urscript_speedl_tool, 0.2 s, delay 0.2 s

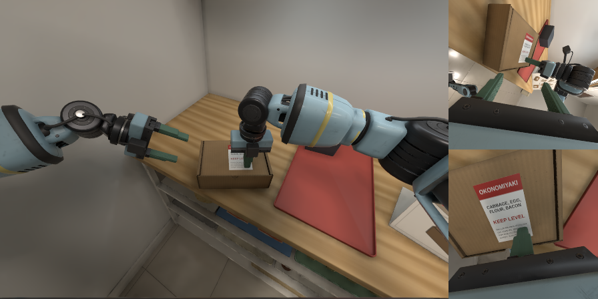R 74 406 343, 0 100 1, 100 0 2, 0. L -127 315 321, 86 50 8, 50 -87 4, 80. Base. Head 0 45. Camera 494, 0 71 71, 100 0 0

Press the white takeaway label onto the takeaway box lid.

speedl(in_tool([0.001, -0.023, -0.053, 0.00, 0.00, 0.00]), a=5) # right
rq_move(254) # right
speedl(in_tool([0.000, 0.000, 0.000, 0.00, 0.00, 0.00]), a=5) # left
rq_move(69) # left
set_base([0.000, 0.000, 0.00])
set_head([0.00, 0.00])
